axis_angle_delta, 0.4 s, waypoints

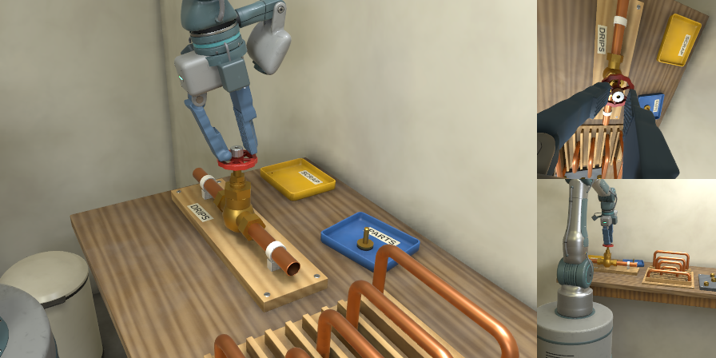R 475 -48 160, 22 -4 -97, 97 -9 23, 26. Camera 164 -662 458, 44 77 -46, 87 -49 0

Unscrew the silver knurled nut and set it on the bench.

position: -0.4 -0.5 -0.2; rotation: 0.02 -0.02 -1.00 44.9
